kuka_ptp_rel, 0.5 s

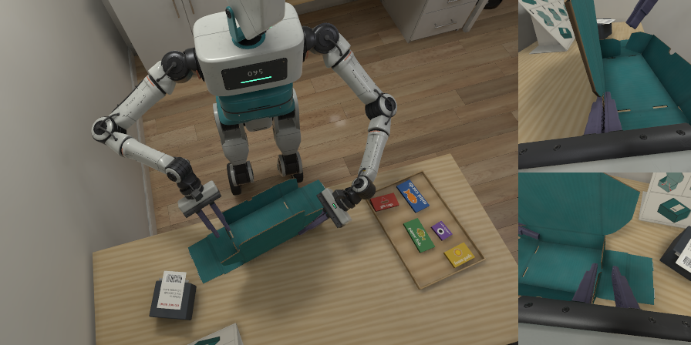R joints 55 62 -62 118 -124 59 39, 536 -208 110, 58 29 -76, 34 -94 -10, 30. L joints 47 37 -57 77 -71 48 -63, 572 58 42, 24 -83 -50, -95 -30 4, 2. Torso joints 349. Base. Camera 865 -61 1174, -43 1 -90, 18 98 -7

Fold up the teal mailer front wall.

R: PTP_REL {A1 -10.12, A2 -3.37, A3 -3.95, A4 -6.60, A5 -24.29, A6 -16.52, A7 5.66}
L: PTP_REL {A1 -0.31, A2 0.72, A3 -2.50, A4 4.85, A5 -5.21, A6 -6.76, A7 8.42}
L: GRIP(0.3)
